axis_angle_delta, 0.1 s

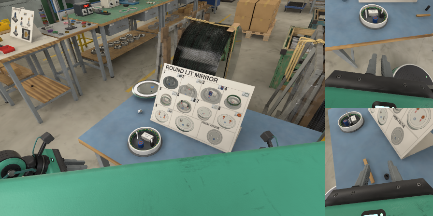R 458 -333 104, 64 43 -63, 56 -83 1, 45. L 496 205 123, 37 -64 -67, -86 -50 0, 13. Base. Camera 83 -36 686, 77 -8 -63, -12 -99 -2

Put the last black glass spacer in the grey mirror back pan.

right position: -0.8 -2.3 -3.4; rotation: 0.01 0.03 -1.00 2.0
left position: 0.0 0.0 0.0; rotation: 0.89 0.35 0.29 0.1
base: 0.0 0.0 0.0
